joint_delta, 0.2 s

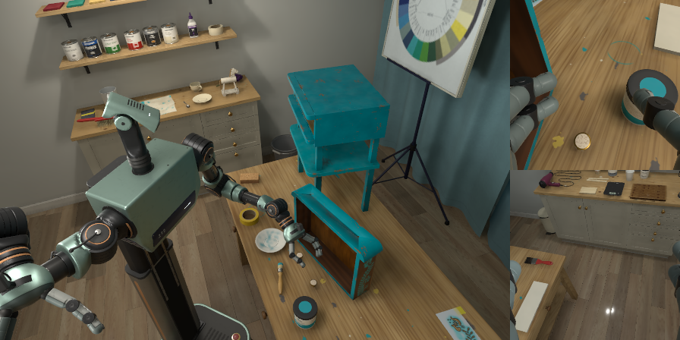R joints 63 101 120 -98 101 -46, 365 -517 790, 77 -39 -50, -47 -88 -4, 126, tips 0 -75 146, 12 74 147, -12 74 147. L joints -15 24 113 -133 40 -117, 518 238 202, 77 -38 -51, -44 -90 1, 65, tips 0 42 145, 12 -40 147, -12 -40 146. Torso joints 857. Camera 809 -562 1324, -41 67 -62, 88 47 -9

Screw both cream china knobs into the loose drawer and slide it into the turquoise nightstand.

L492467443481493475500t500499500i500499500m500500500
